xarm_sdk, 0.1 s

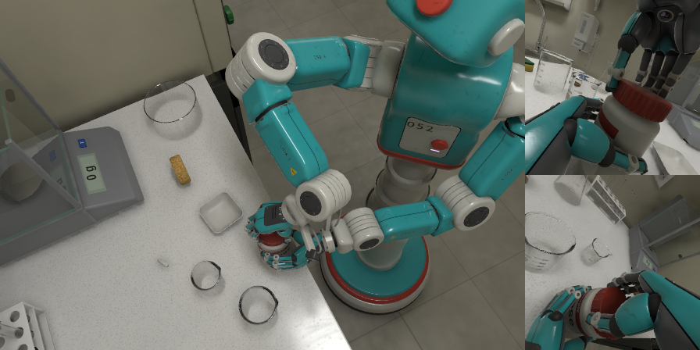R 359 -208 1015, 1 -1 -100, 28 -96 1, 39, tips 14 8 83, 15 54 83, 4 61 83, -8 62 80, -19 58 72. L 354 -215 967, -2 -99 -15, -99 4 -14, 53, tips 10 8 81, 14 -55 83, 5 -54 85, -8 -55 81, -18 -54 72. Camera 593 -73 1711, -43 -24 -87, -34 94 -9
right.set_servo_cartesian([359.3, -208.4, 1014.9, 179.4, -0.3, 16.5])
right.set_gripper_position(524)
right.move_thumb(13.9, 8.3, 82.8)
right.move_index(14.6, 54.0, 82.7)
right.move_middle(3.5, 60.6, 82.6)
right.move_ring(-8.0, 61.8, 80.3)
right.move_little(-18.6, 58.2, 72.2)
left.set_servo_cartesian([354.2, -215.4, 966.8, -137.3, -78.5, -134.3])
left.set_gripper_position(710)
left.move_thumb(10.0, 8.4, 80.8)
left.move_index(14.4, -55.1, 83.4)
left.move_middle(5.5, -53.8, 84.7)
left.move_ring(-7.6, -55.3, 81.2)
left.move_little(-18.1, -54.3, 72.4)

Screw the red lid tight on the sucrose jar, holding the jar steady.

right.set_servo_cartesian([357.8, -207.8, 1012.8, 179.9, 0.0, 11.7])
right.set_gripper_position(0)
right.move_thumb(21.1, 44.7, 67.4)
right.move_index(12.4, 33.3, 77.7)
right.move_middle(1.7, 41.8, 79.6)
right.move_ring(-8.7, 51.5, 80.3)
right.move_little(-15.7, 55.1, 72.7)
left.set_servo_cartesian([356.9, -214.7, 964.7, -137.5, -78.4, -132.9])
left.set_gripper_position(507)
left.move_thumb(9.4, -32.9, 79.6)
left.move_index(12.8, -41.9, 82.2)
left.move_middle(3.3, -33.7, 77.2)
left.move_ring(-7.7, -51.5, 80.9)
left.move_little(-18.2, -54.0, 72.5)
